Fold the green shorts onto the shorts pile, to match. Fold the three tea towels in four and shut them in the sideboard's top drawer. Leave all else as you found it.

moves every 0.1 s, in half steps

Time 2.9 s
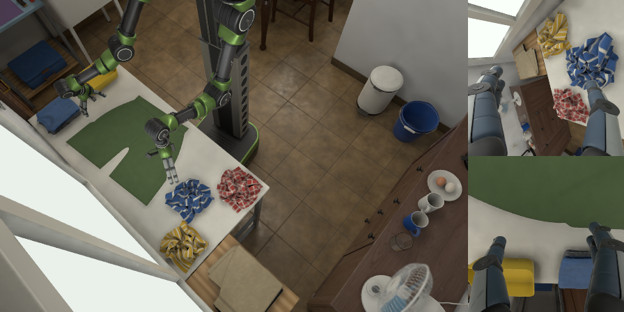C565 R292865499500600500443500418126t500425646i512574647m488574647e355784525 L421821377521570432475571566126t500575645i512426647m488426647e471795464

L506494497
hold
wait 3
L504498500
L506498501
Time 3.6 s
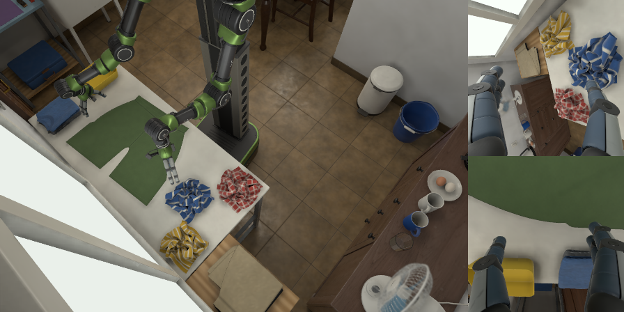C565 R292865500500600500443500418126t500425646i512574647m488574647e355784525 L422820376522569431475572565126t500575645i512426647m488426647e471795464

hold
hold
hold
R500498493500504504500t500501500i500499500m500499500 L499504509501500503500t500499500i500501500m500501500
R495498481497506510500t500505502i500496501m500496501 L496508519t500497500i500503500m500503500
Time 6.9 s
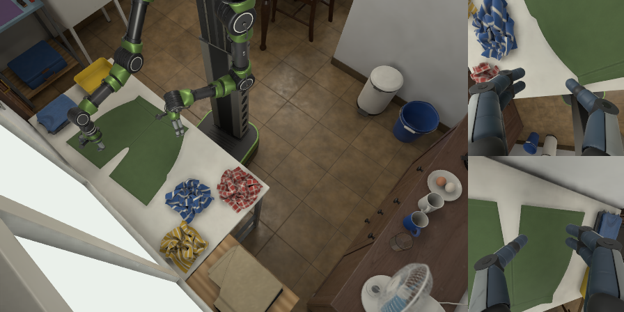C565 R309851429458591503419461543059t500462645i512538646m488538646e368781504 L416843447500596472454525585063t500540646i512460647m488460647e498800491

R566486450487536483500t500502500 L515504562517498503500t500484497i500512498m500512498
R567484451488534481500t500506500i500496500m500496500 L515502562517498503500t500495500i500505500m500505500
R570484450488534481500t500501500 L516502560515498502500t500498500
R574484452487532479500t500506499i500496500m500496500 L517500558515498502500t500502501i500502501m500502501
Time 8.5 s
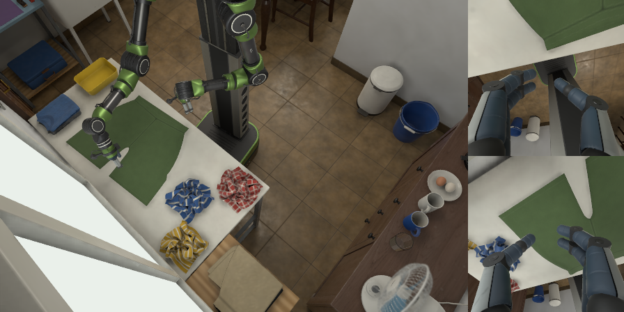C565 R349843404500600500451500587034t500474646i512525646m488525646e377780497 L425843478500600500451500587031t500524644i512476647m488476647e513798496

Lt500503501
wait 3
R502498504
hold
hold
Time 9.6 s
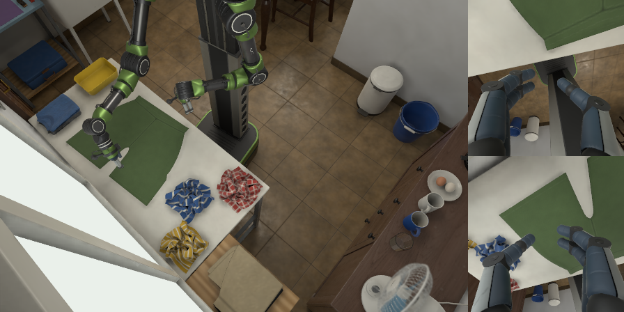C565 R351843402500600500449500586035t500474646i512525646m488525646e377780497 L425843478499600500449500586035t500527645i512475647m488475647e513798497

B509475539
B512466552
L491500504499500497500 B515461562
B517457568
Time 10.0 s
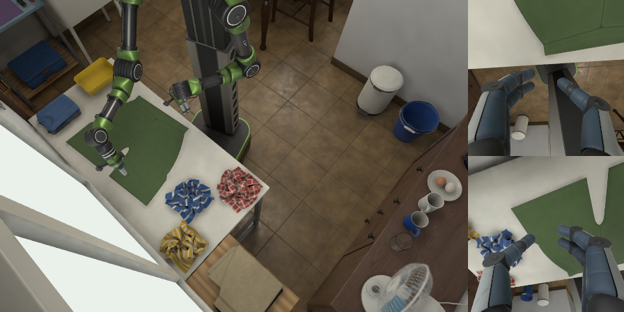C565 R357843390500600500436500577035t500474646i512525646m488525646e369780488 L419843476500600499436500576035t500527645i512475647m488475647e504798508

B518456569
R504498500 B517459566
B515464559
B511471549
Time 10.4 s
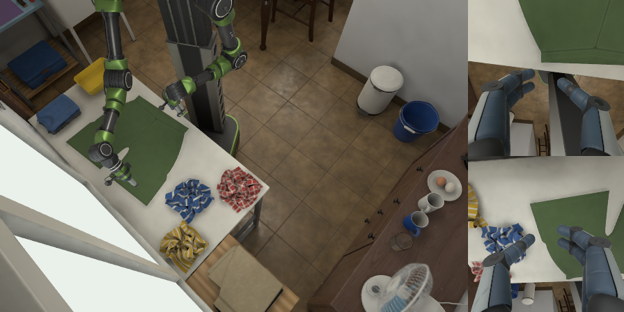C565 R368843376500600501422500563035t500474646i512525646m488525646e361780475 L412843473501600500422501563035t500527645i512475647m488475647e489798521

B508479534
B504490518
hold
hold
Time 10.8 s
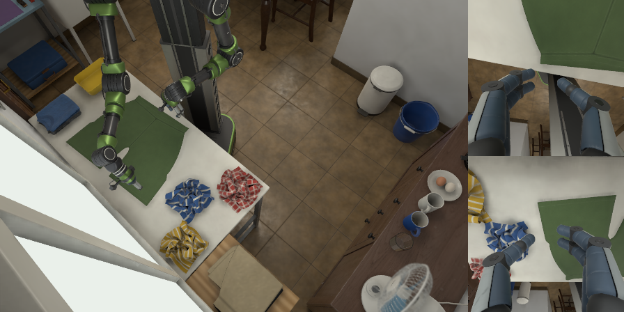C565 R372843374500600501420500559035t500474646i512525646m488525646e360780470 L411843472501600500419501559035t500527645i512475647m488475647e485798525

hold
hold
hold
hold
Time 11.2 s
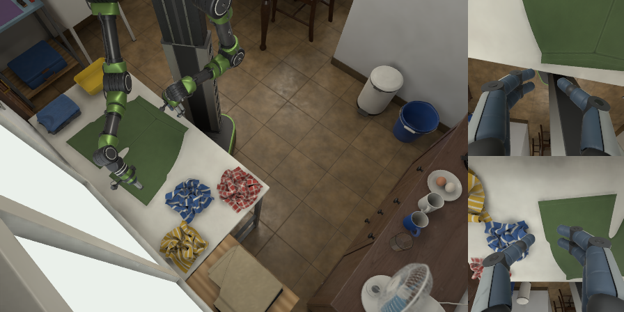C565 R373843374500600501420500559035t500474646i512525646m488525646e360780470 L412843472500600500419501559035t500527645i512475647m488475647e485798524

hold
hold
hold
hold
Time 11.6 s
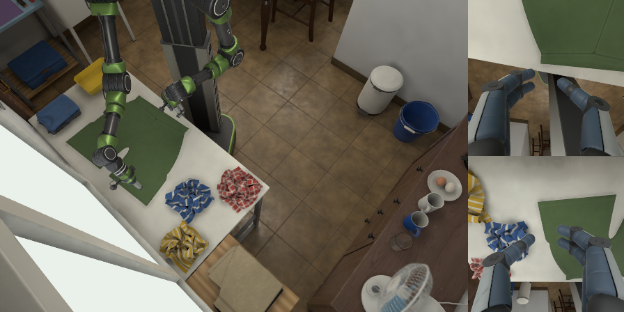C565 R372843374500600501420500559035t500474646i512525646m488525646e360780470 L412843472501600500419501559035t500527645i512475647m488475647e485798524

R501502503 L501504503
R499514502e499512497 L499514502e498516499
R499528502e499528497 L499530502e498532499
R499546502e499544497 L499546502e498546499
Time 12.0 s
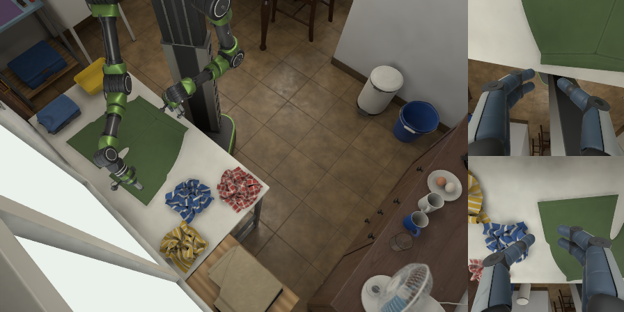C565 R372846374500600501420500559035t500474646i512525646m488525646e360782470 L412846472501600500419501559035t500527645i512475647m488475647e485800524

R501558503e499550497 L499560502e498552499
R501562503e499550497 L502562501e498554499
R501558503e499550497 L501558503e498554499
R501552503e499550497 L501554503e498554499
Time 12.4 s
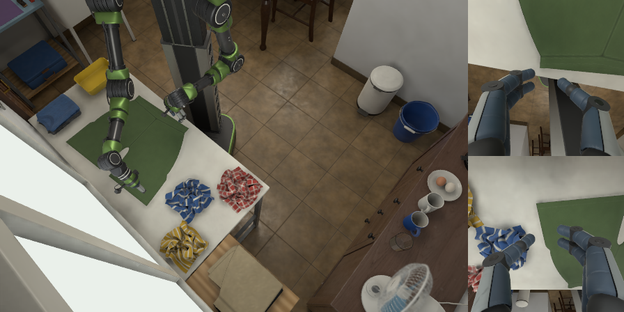C565 R373856374500600501420500559035t500474646i512525646m488525646e360791470 L412856472500600500419501559035t500527645i512475647m488475647e485808524

R499550502e499550497 L501552503e498554499
R499550502e499552497 L501550503e498554499
R499552502e499552497 L499552502e498554499
R501552503e499552497 L499552502e498554499
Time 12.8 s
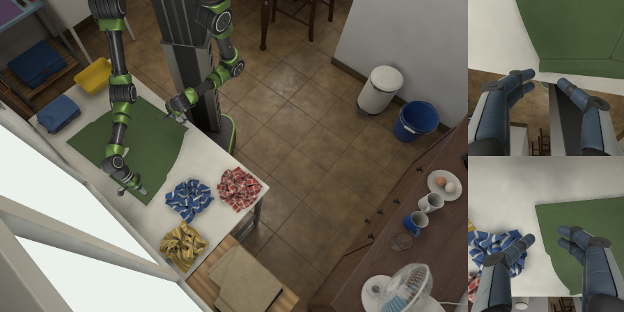C565 R372865374500600501420500559035t500474646i512525646m488525646e360799470 L412865472500600500419501559035t500527645i512475647m488475647e485817525

R501552503e499552497 L499554502e498554499
R501550503e499552497 L501552503e498554499
R501546503e499552497 L501546503e498554499
R501534503e501548498 L501534503e497550498
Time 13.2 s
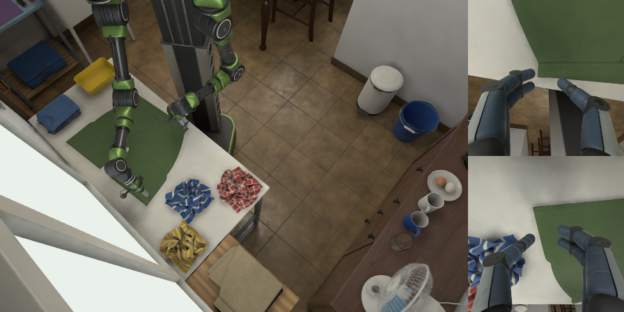C565 R372873374500600501420500559035t500474646i512525646m488525646e360808470 L412874472501600500419501559035t500527645i512475647m488475647e485826525

hold
hold
hold
hold
R499506502 L499508502
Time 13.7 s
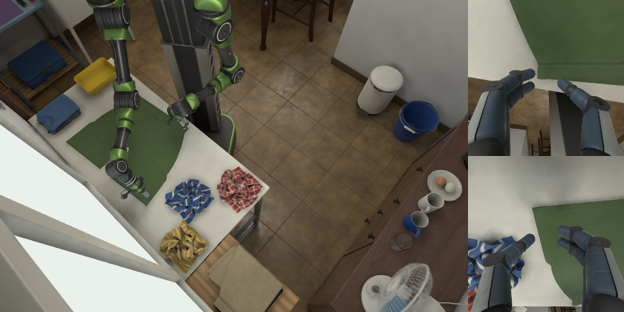C565 R373875374500600501420500559035t500474646i512525646m488525646e360813470 L412875472501600500419501559035t500527645i512475647m488475647e485830524

R497512501500498500500 L498514503
R496522502 L497524505
R495530504500496500500 L494532506
R494538506 L493538508
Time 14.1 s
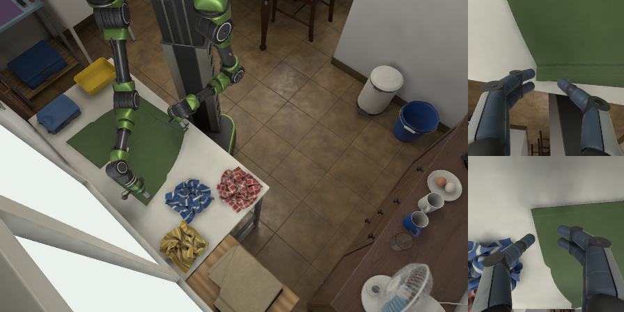C565 R372878374500600501419500558035t500474646i512525646m488525646e360812470 L411879473501600500419501559035t500527645i512475647m488475647e485830524

R493542505497496501500 L493542508
R493542505497496501500 L495542509
R495538504497494501500 L495540509
R495530504 L495532509
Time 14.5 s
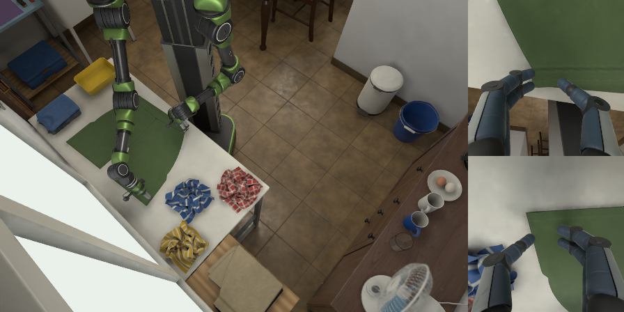C565 R371885374500600500417500556035t500474646i512525646m488525646e359812469 L410885474501600500419501559035t500527645i512475647m488475647e485830524

R498524503 L496524507
R498514503500498500500 L498514503
hold
L499502502
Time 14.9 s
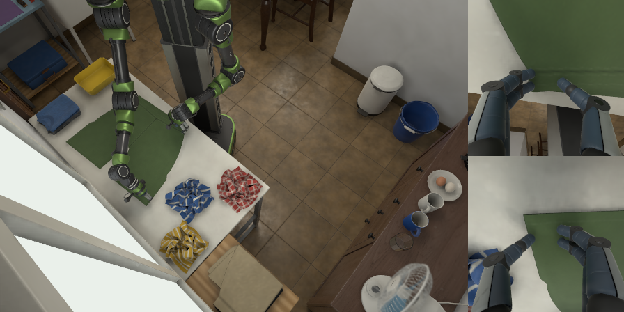C565 R371889374500600500417500555035t500474646i512525646m488525646e359811468 L410889474501600500419501559035t500527645i512475647m488475647e486830524

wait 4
L499498502
hold
hold
R501500503 L499500502
R499502502 L499502502
R499504502 L499504502
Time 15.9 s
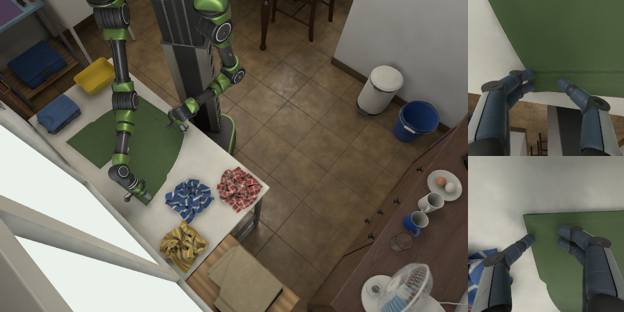C565 R371889375500600500417500555035t500474646i512525646m488525646e359811468 L409889474501600500419501559035t500527645i512475647m488475647e485830524

R500504500 L499506502
R501506503 L500506500
R501506503 L500506500
R501506503 L502506501
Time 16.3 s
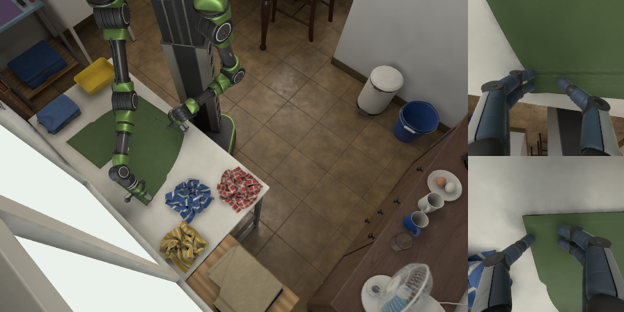C565 R370890374500600500417500555035t500474646i512525646m488525646e359810468 L409890474501600500419501559035t500527645i512475647m488475647e485830524

R501504503 L501506503
R499502502 L501506503
hold
R499502502t500503499i500499500m500499500 L499504502t500497499i500502499m500502499
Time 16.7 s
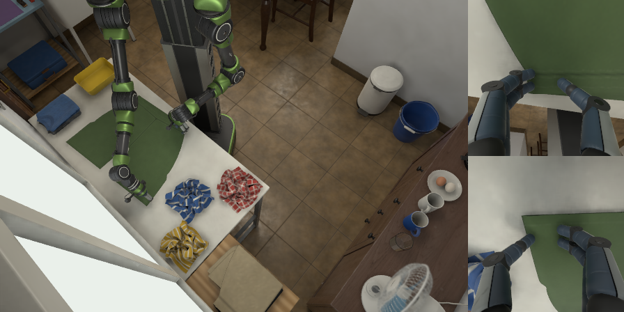C565 R370891374500600500417500555035t500474646i512525646m488525646e359810467 L409891474500600500419501559035t500527645i512475647m488475647e485830524

Rt500507498i500495499m500495499 L498504503t500493498i500506498m500506498
R498502503t500514496i500490498m500490498 L497504505t500486496i500511497m500511497
R497500505t500520492i500485495m500484495 L497502505t500480492i500516495m500516495
R497502505t500521491i500483494m500483494 Lt500479491i500517495m500517495
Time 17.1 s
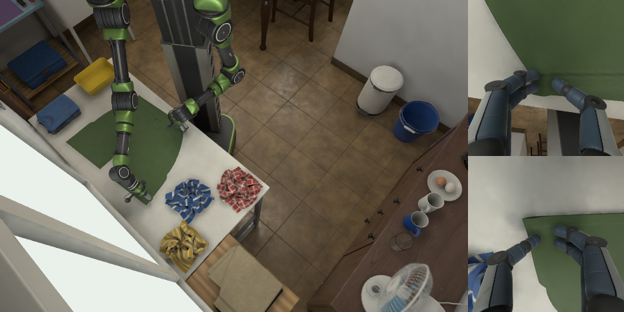C565 R370891375500600500417500555013t500487642i512517644m488517644e359810467 L409891474501600500419501559013t500514642i512484644m488484644e485830524

R495502504t500513495i500488496m500488496 L495502504t500486494i500513496m500513496
R495502504t500505499i500494499m500494499 Lt500493499i500508499m500508499
R494500506t500498503i500499502m500499502 L495502504t500516509i500489506m500489506
R496502507t500497503i500500502m500501502 L495504504t500514508i500491505m500491505
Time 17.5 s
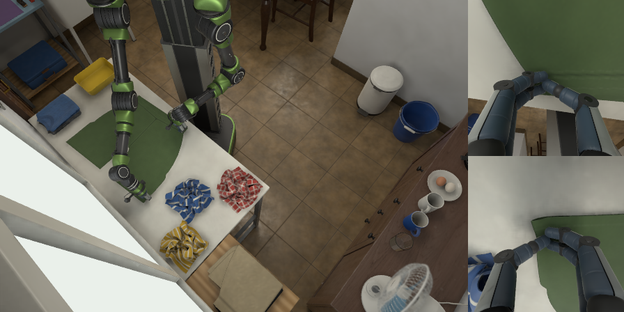C565 R369892375500600500417500555000t500497638i512507642m488507642e358810467 L408892475501600500419501559000t500505639i512493643m488493643e485830523

R497502505t500496504i500501502m500502502 L495504504t500512506i500491504m500491504
R497504505t500499502i500500501m500500501 L497506505t500504502i500497502m500497502
R501498503t500490505i500507504m500507504 L500500500t500499500i500501500m500501500
Ri500509504m500508504 Lt500495498i500504499m500504499
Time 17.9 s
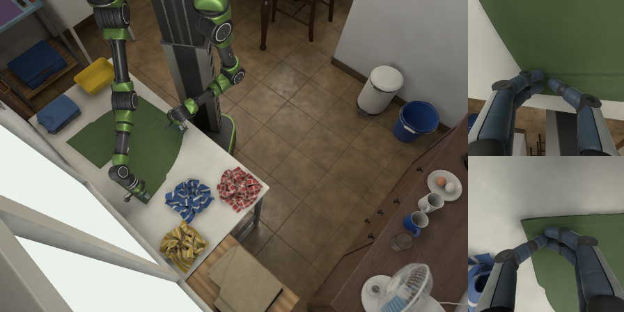C565 R369892375500600500417500555000t500493642i512507644m488507644e358810468 L407892475500600500419501559006t500512643i512489645m488489645e485830523

Rt500491504i500510504m500510504 Lt500493498i500505499m500505499
Rt500493502i500508503m500508503 Li500505499
Rt500496502i500507503m500508503 Lt500496499m500504499
Ri500507503 Li500503500
